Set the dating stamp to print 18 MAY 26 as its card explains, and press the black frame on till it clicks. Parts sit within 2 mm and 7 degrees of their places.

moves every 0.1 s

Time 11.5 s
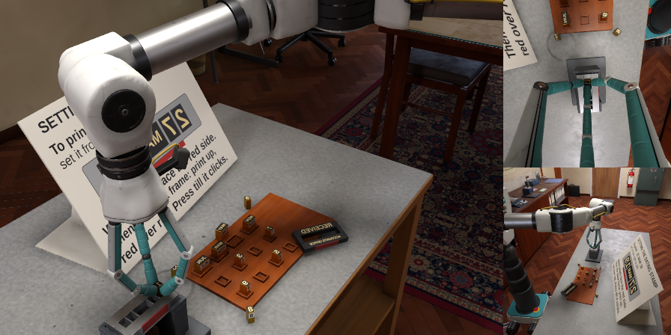C533 R463635382505600504534502406007t500488699i512507699m497502698e528547434

hold
hold
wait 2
Rt500503499i496496498m502499499
R500499499t500501500i500500501m500500501
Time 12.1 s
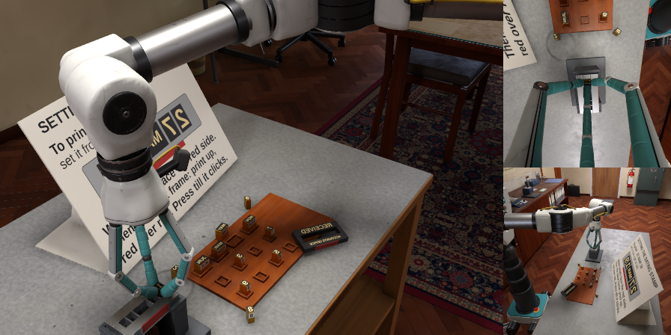C533 R463635381505600504534502406007t500488699i512507699m497502698e528548434

Rt500499500i501500500m499501500
Rt500498500i501501500m499501500
Rt500497500i502501499m498501499
R501499499t500497500m497501500
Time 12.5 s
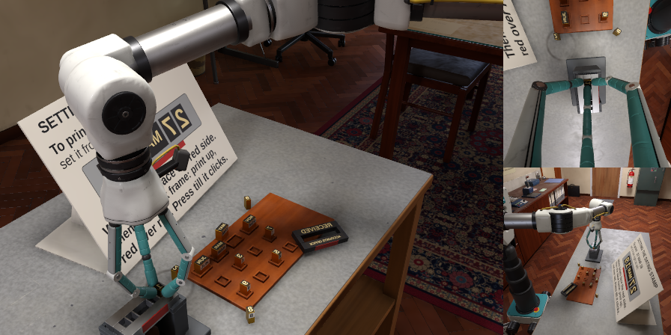C533 R463635381505600504534502406011t500485700i513509700m496503698e528548434

Rt500496500i504502500m491505501
Rt500498500i502501500m491505501
Ri500499500m492505501
Ri499499500
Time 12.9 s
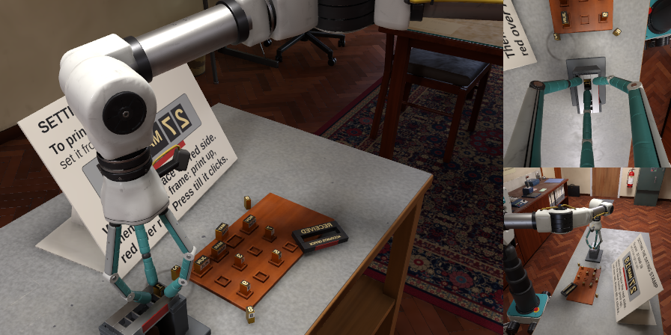C533 R463635382505600504534502406023t500482700i516510699m486508699e528548434

R501494499t500497500i502500500m496503500
R501486499500501500500
R509481501500505500500
R521483505499512501500m499500500
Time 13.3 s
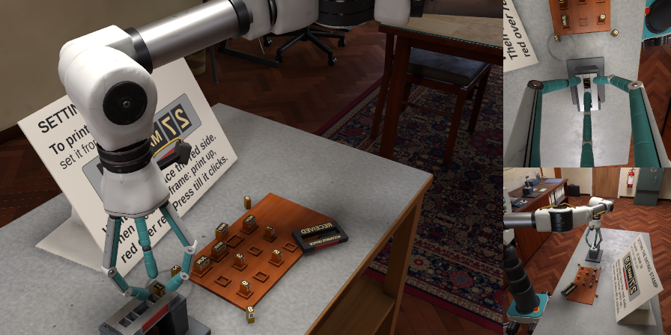C533 R464632382505600504532502405029t500479700i518510699m482511699e528546435

R539493510499519502500
R555506515499526503500
R565518517499529503500
R566528517498530503500
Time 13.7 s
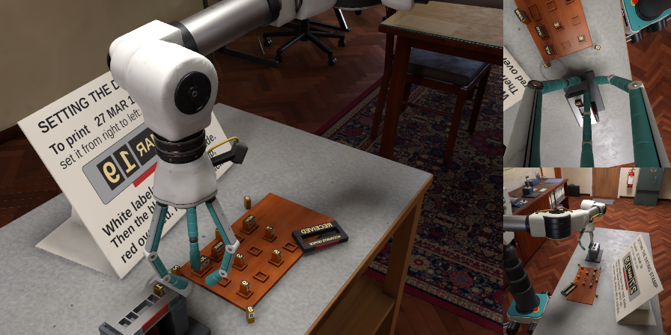C533 R479634386502600502506502400029t500479700i518510699m482510699e534544449

R558533514498527502500
R545536510499522501500e520514529
R531534506499516500500e512513516
R518529503500510500500e506513507
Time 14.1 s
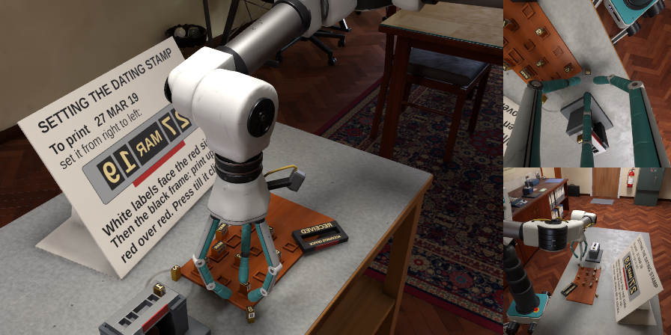C533 R492643390500600500485500401029t500479700i518510699m482510699e541548460

R509521500
R503513499
R501505499
hold
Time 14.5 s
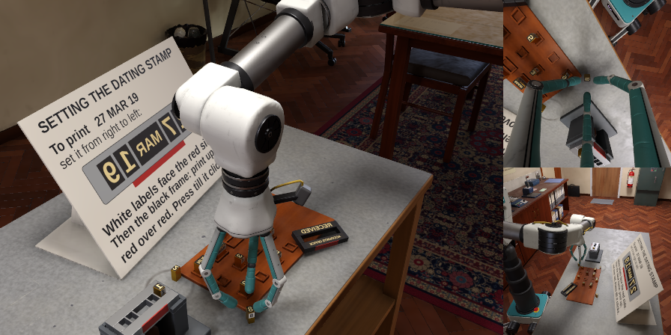C533 R494649390500600500480500402029t500479700i518510699m482510699e542550460

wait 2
R500503498
R499507498
R499511498
R500512498t500502500i498499500m502499500
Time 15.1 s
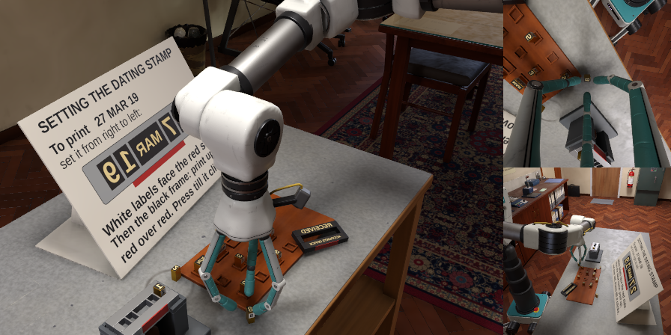C533 R494651390500600500480500402029t500479700i518510699m482510699e542552460

R501511498t500504499i495498499m505497499
R501510498t500502500i498499500m501499500
R500507499t500503499i496498499m503498499
R500505499t500499501i501501501m499501501
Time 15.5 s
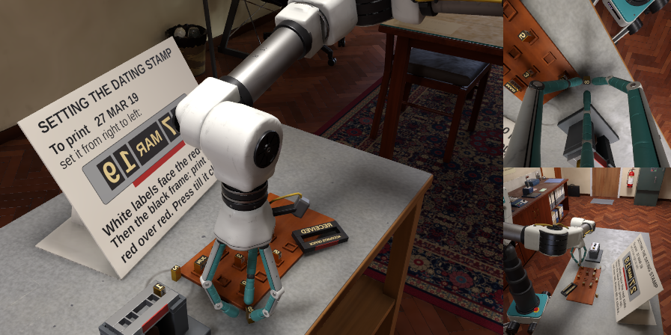C533 R494654390500600500480500402022t500482699i515509699m485508699e542554459

Rt500499500
hold
Ri501500500
Rt500505500i495497500m505497500
